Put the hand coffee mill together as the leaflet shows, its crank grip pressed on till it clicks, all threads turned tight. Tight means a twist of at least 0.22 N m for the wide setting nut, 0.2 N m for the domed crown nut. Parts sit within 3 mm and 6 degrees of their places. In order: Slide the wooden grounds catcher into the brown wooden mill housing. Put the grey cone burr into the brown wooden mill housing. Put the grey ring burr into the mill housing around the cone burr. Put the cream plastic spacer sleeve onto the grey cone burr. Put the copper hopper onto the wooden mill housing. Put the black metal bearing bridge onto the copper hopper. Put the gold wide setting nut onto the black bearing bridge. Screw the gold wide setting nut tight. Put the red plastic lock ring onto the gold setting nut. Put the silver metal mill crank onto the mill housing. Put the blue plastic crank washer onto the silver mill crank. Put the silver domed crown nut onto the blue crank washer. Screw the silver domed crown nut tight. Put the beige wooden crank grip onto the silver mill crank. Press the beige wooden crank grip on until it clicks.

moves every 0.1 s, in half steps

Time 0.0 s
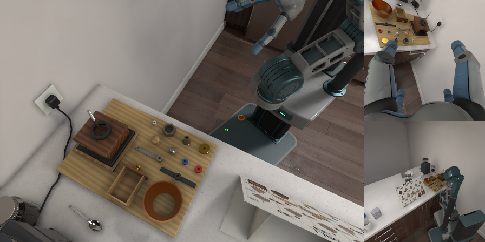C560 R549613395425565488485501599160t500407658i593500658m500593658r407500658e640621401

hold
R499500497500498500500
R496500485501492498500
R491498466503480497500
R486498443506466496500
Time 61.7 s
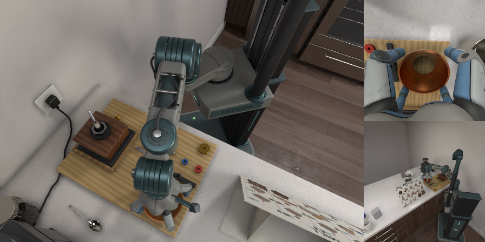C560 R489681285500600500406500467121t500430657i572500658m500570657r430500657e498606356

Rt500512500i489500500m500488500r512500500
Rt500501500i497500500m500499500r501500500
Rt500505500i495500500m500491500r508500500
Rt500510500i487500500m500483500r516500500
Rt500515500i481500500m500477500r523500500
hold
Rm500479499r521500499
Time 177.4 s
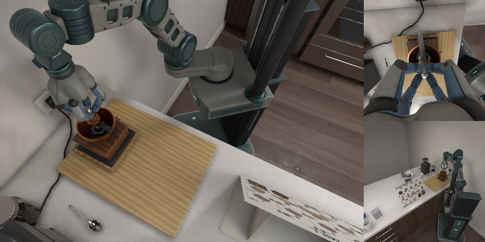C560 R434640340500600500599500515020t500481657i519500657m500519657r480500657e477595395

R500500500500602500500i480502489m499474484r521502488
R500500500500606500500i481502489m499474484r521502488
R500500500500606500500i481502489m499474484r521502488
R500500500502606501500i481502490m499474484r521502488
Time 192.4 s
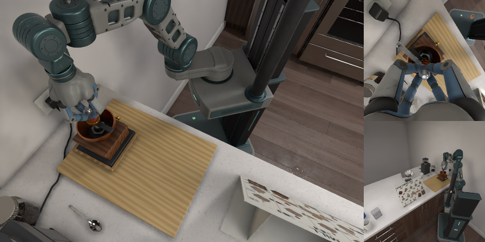C560 R434643340500600500586500449018t500481656i519500657m500519657r481500656e479593395

R500496500500608500500t500512494
R500498500500608500500
R500496500500606500500
R500496500500606500500
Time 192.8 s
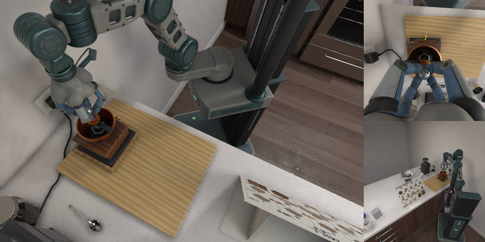C560 R434643340500600500525500403018t500482656i519500657m500519657r481500656e480592394

R500498500500608500500
R500498500500608500500e504498495
R500496500500608500500
R499496502500606500500
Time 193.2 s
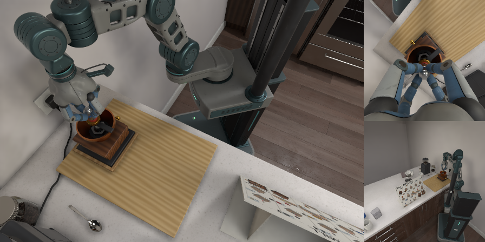C560 R434643340500600500448500414018t500481656i519500657m500519657r481500656e482591393

R500498500500606500500
R500498500500608500500
R499498502500608500500
R500498500500608500500e505498493
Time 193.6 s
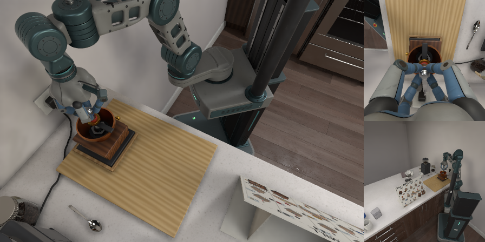C560 R434643340500600500403500476018t500481656i519500657m500519657r481500656e485590391

R500498500500606500500
R499498502500606500500
R500498500500608500500
R499498502500608500500
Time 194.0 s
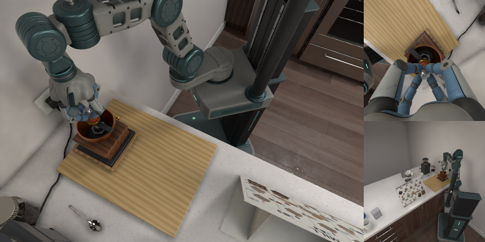C560 R434643340500600500414500552018t500481656i519500657m500519657r481500656e487590389

R499498502500608500500
R500498500502608501500e505500493
R500498500502606501500
R499498502500606500500
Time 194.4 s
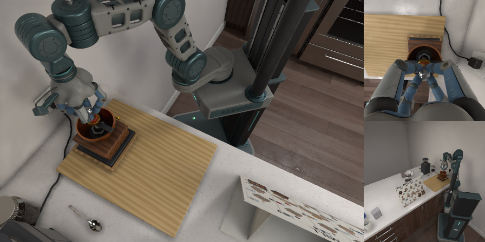C560 R434643340500600500476500597018t500481656i519500657m500519657r481500656e488590387

R500498500500608500500
R500498500500600500500
R500498500500564500500
hold
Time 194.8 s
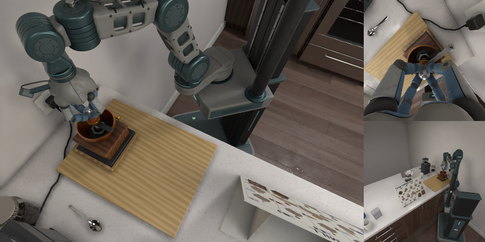C560 R434643340500600500538500592018t500481656i519500657m500519657r481500656e490590384

hold
hold
R499498502500496500500t500506497i489500494m500489494r511500494
R499498502500490500500t500499500i499500500m500501500r499500500
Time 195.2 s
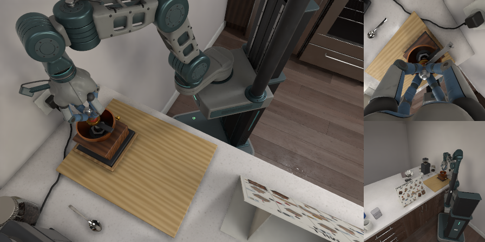C560 R434643340500600500541500591019t500481656i519500657m500519657r481500656e490590384

R500498500500472500500t500498500i502500500m500502500r498500500
R500498500500450500500t500496500i504500500m500504500r496500500
R500498500500422500500t500496500i504500500m500504500
R499498502500398500500t500498500i503500500r497500500
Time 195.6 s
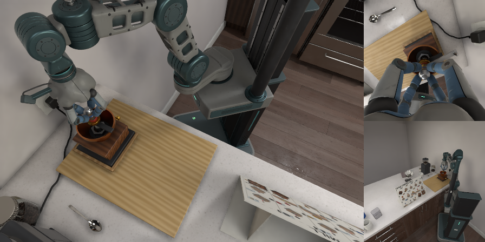C560 R434643340500600500507500600027t500477656i522500657m500523657r477500657e489590385

R499500502500388500500t500498500i504500500m500503500r497500500
R502500501500388500500t500498501
R502500501500388500500t500497501i503500500m500502500r498500500
R500500500500388500500r498500501
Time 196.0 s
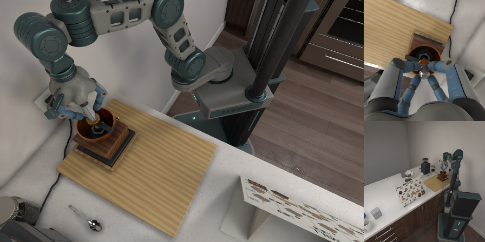C560 R434642340499600500432499573032t500475657i526500657m500526657r474500657e487590388

R499502502500388500500
R500502500501388498500
R500500500501388498500e488504512
R500500500501388498500
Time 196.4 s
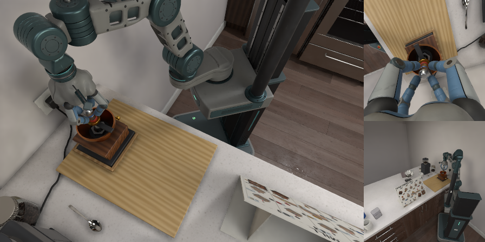C560 R434642340499600500400499499034t500473657i527500657m500527657r473500658e485590390

R499500502500388500500
R500500500500388500500
R503500499500388500500e489504510
R500500500501388498500
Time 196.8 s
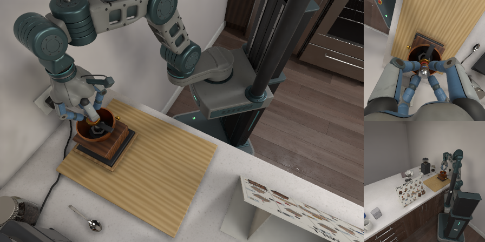C560 R434642340499600500433500426034t500473657i527500657m500527657r473500658e483591393

R499500502501388498500
R500500500500386500500
R500500500500386500500
R499500502500388500500
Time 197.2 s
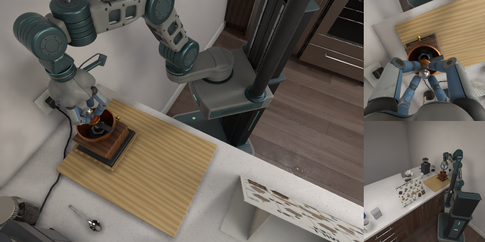C560 R434642341500600500509500400034t500473657i527500657m500527657r473500658e481592394

R500500500500388500500e488506508
R501500498500386500500
R499500502500388500500
R500500500500388500500
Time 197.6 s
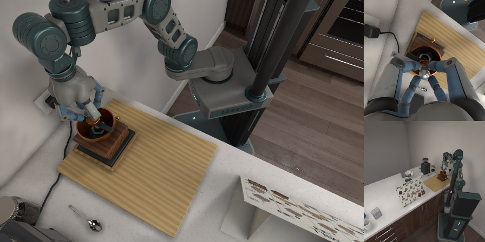C560 R434643341500600500579500439034t500473657i527500657m500527657r473500658e479593395

R501500498500388500500
R500500500500388500500
R499500502500388500500
R500500500500394500500
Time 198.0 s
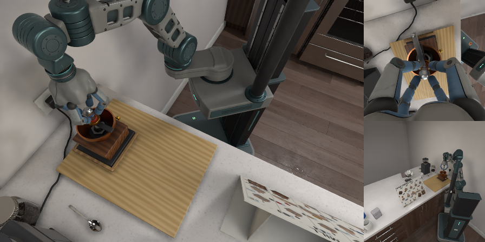C560 R434643341500600500599500517034t500473657i527500657m500527657r473500658e478594395

R500500500500432500500
hold
hold
hold
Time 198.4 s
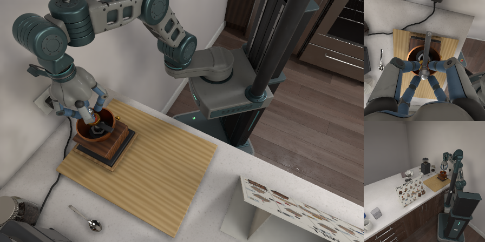C560 R434643341500600500589500545034t500473657i527500657m500527657r473500658e478594396

Rt500511500i489500500m500489500r512500500
R500500500500504500500
R500500500500514500500t500511500i489500500m500489500r512500499e497504503
R500500500500528500500t500502498i497500498m500496498r505500497
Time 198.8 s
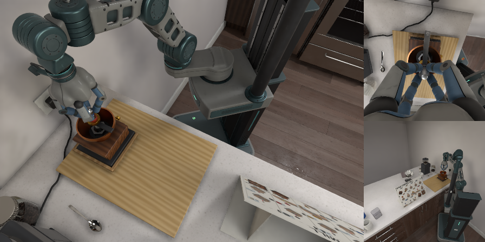C560 R434642340500600500592500539020t500481659i520500658m500520659r480500659e477594396

R500500500500558500500t500507495i490500493m500488493r513500492
R500502500500588500500t500511492i483500489m500481488r520500488
R499500502498604499500t500513493i481500489m500480488r521500488
R500498500498606499500t500513493i480500489m500478487r522500487
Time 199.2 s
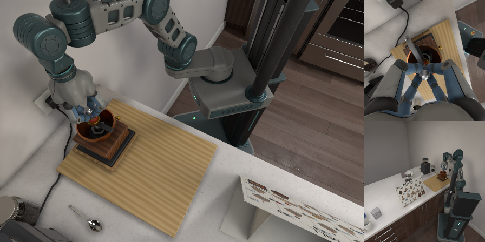C560 R434643340500600500597500476018t500482656i519500656m500519657r481500657e478594396

R500498500500606500500
R500498500502604501500
R500498500500604500500
R500498500500606500500
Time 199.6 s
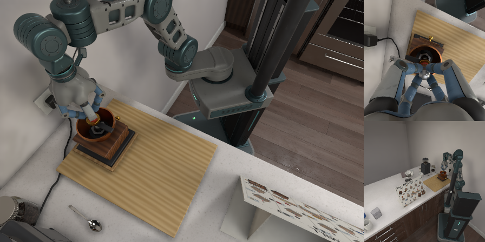C560 R434643340500600500553500415018t500482656i519500656m500519657r481500657e480593395

R500496500500606500500
R500498500500606500500
R500498500500606500500e503498497
R500498500500606500500
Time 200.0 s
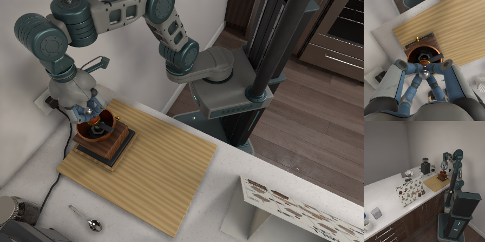C560 R434643340500600500479500402018t500482656i519500656m500519657r481500657e481592394

R500498500500606500500
R500498500500606500500
R499498502500606500500
R500498500500598500500
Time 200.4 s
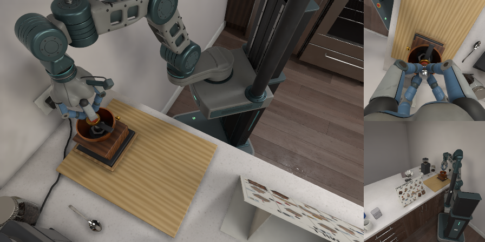C560 R434643340500600500417500445018t500482656i519500656m500519657r481500657e483591392

R500498500500562500500
R500498500500524500500
Rt500511495i484500491m500482490r518500490
Rt500512494i481500490m500480488r521500488
Rt500513493i480500489m500479487r522500487
hold
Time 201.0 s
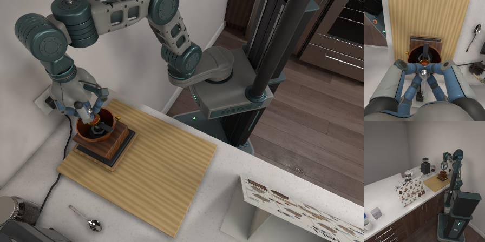C560 R434643340500600500408500461018t500482656i519500656m500519656r481500657e484591391

R499496502
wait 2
R499496502500514500500
R499496502500528500500
R499496502500534500500
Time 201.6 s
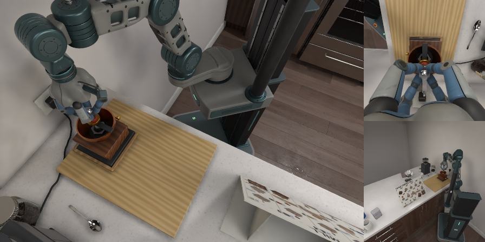C560 R434643340500600500405500470018t500482656i519500656m500519656r481500657e485590391

R499496502500534500500
R499496502500534500500
R499496502500534500500
R499496502499534502500
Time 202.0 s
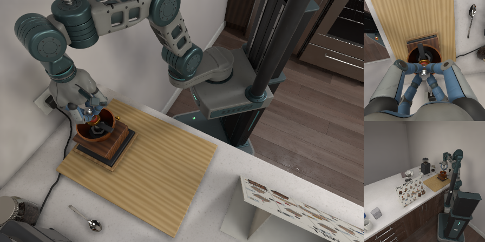C560 R434643340500600500400500494018t500482656i519500656m500519656r481500657e485590390

R499496502499534502500
R499496502500534500500
R499496502500534500500
R499496502500534500500
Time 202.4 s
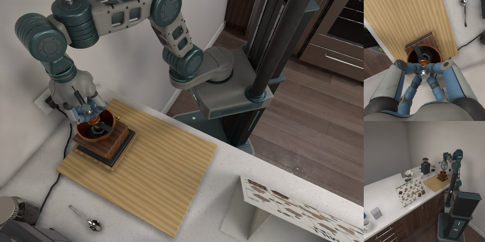C560 R434643340500600500402500518018t500482656i519500656m500519656r481500657e486590389

R499496502500534500500
R499496502500534500500
R499496502500532500500
R499496502500526500500
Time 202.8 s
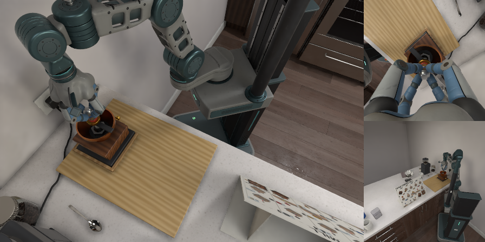C560 R434643340500600500408500540018t500481656i519500656m500519656r481500657e487590389

R499496502500518500500
R499496502499514502500
R499496502499512502500
R499496502500512500500
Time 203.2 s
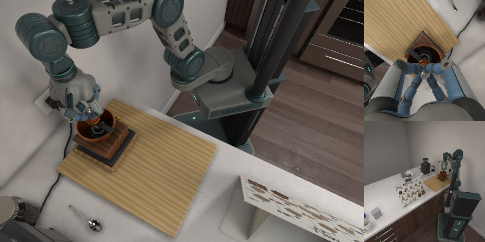C560 R434643340500600500413500549018t500481656i519500656m500519656r481500657e487590389

R499496502500514500500
R499496502500514500500
R499496502500514500500
R499496502500512500500
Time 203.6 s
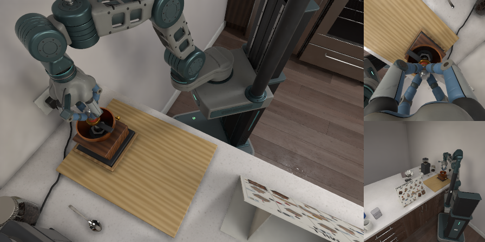C560 R434643340500600500418500557018t500481656i519500656m500519656r481500657e487590388

R499500502500496500500i480499489m500479488r522499487
Ri480499489r522499487
Ri480499489r522499487
Ri480499489r522499488
Ri480499489r522499488
Rt500507497i490499495m500489494r511499494
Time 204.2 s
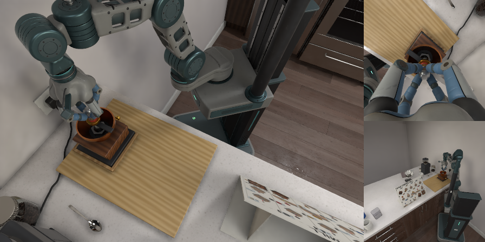C560 R434643340500600500416500555019t500481656i519500656m500519656r481500657e487590388

Rt500501500i499500500m500500499r500500499
Rt500498500i502500500m500502500r498500500
Rt500496500i504500500m500504500r496500500
R500500500t500493500i507500500m500507500r492500500
Rt500492500i508500500m500507501
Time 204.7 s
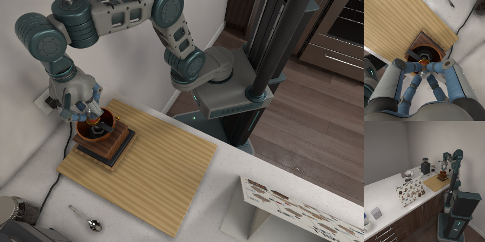C560 R434643341500600500417500555028t500477657i523500657m500523656r477500657e487590388

Ri506500501
Rt500498501
hold
Rm500501500
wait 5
R500502500
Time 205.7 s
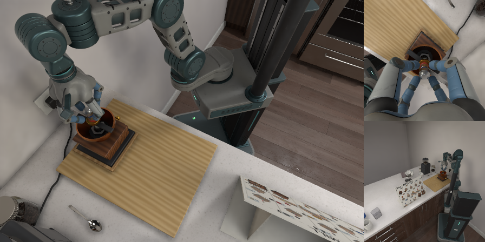C560 R434643340500600500417500555038t500472658i529500658m500529657r472500657e487590388

hold
hold
hold
R501464503t500488500i511500500m500512500r488500500
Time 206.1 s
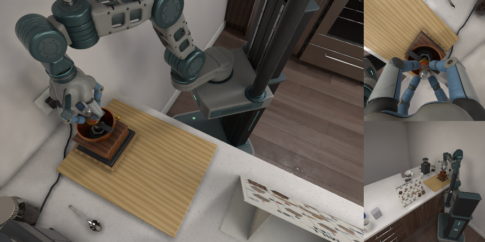C560 R434643340500600500417500555039t500471658i529500658m500529657r471500657e487590388

R502432505499502502500t500476500i523500500m500524500r476500500
R506430520497512503500t500469500i533500500m500533500r466500500
R512450538493524506500t500464500i538500500m500537500r462500500
R517470560492536509500t500465500i539500500m500539500r461500500
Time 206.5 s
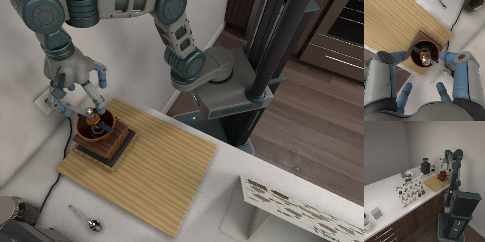C560 R435631344497600497422500562103t500438658i560500658m500560658r439500658e489589390

R522486573489544510500t500472500i529500500m500530500r471500500
R525496577487548510500i521500499m500521499r479500499
R525498577487548510500t500491499
R525496577486548511500i505500499
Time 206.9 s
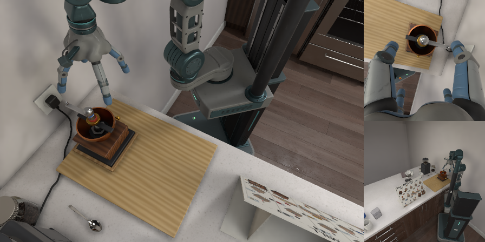C560 R441629362486599490451502587160t500408658i593500658m500593658r407500658e505586405

R525496578486548511500r499500500
R525498578487548510500
R525498578487548510500
R523498576488548512500
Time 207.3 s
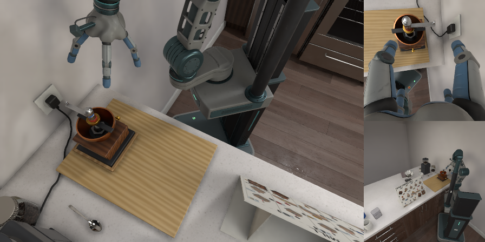C560 R446628378473595486484509598160t500407658i593500658m500593658r406500658e521590417

R525498577488546512500
R525498577488546512500
R523498578488548512500
R523496576490548513500
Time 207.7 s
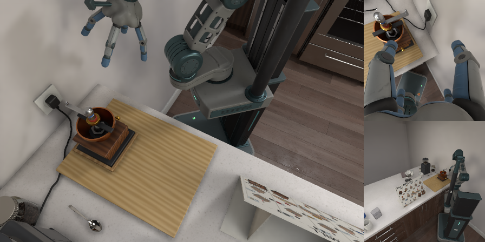C560 R451628394460591489517520597160t500407658i594500658m500593658r406500658e537598420

R523496571492544514500
R515498546496528509500
hold
hold
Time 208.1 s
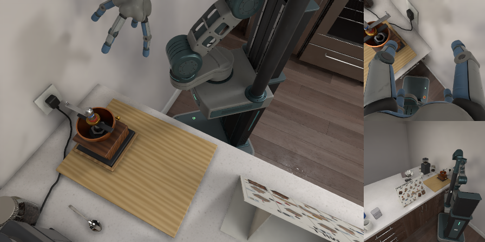C560 R453627402453588493531524592160t500407658i594500658m500593658r406500658e546603416

R498500499501500498500
hold
hold
hold
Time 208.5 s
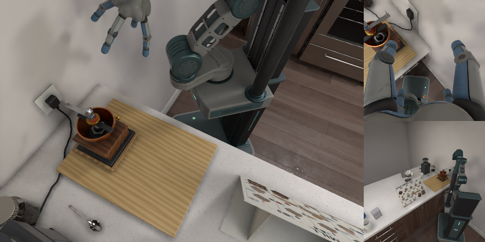C560 R453627402454588493532524592160t500407658i594500658m500593658r406500658e546603416

B498500500
B491500500
B482500500
B472500501
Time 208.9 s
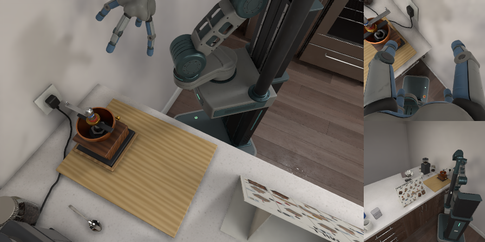C560 R458627404454588493532524592160t500407658i594500658m500593658r406500658e550603417

B463500502
B455500502
B448500502
B442500502
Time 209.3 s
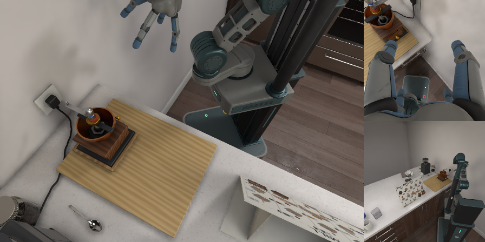C560 R479627409454588493532524592160t500407658i594500658m500593658r406500658e568603422

B438500502
B435500502
B433500502
B432500501
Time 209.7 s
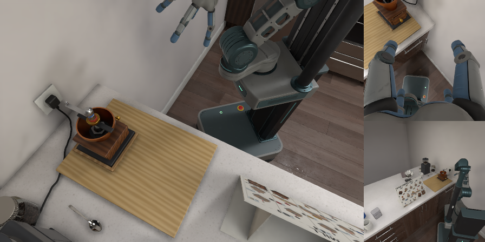C560 R507627415454588493531524592160t500407658i594500658m500593658r406500658e596603429

B433500501
B436500501
B441500501
B446500501
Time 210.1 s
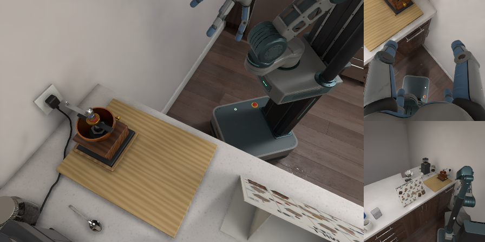C560 R534627422454588493531524592160t500407658i594500658m500593658r406500658e623603436

B452500501
B460500501
B469500500
B478500500
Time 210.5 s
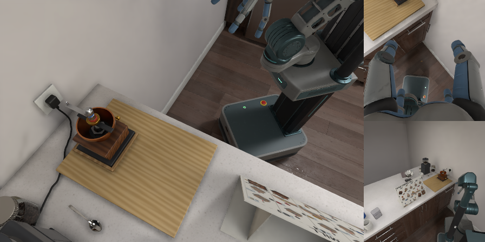C560 R550627426453588493531524592160t500407658i594500658m500593658r406500658e641603440

B487500500
hold
hold
hold
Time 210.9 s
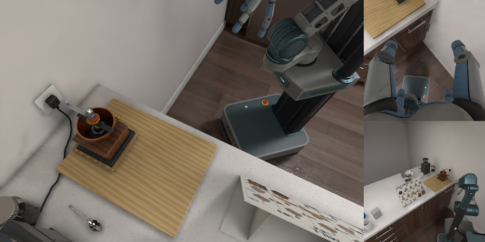C560 R551627426454588493530524592160t500407658i594500658m500593658r406500658e644603441

hold
B500500500
R500502500
R500508500e500508500
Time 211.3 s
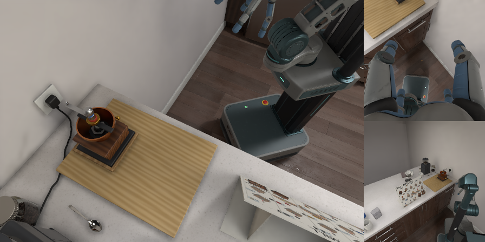C560 R552627427454588493530524592160t500407658i594500658m500593658r406500658e644603441

R500516500e500516500
R500522500e498522499
R500526500e500528500
R500534500e501534498
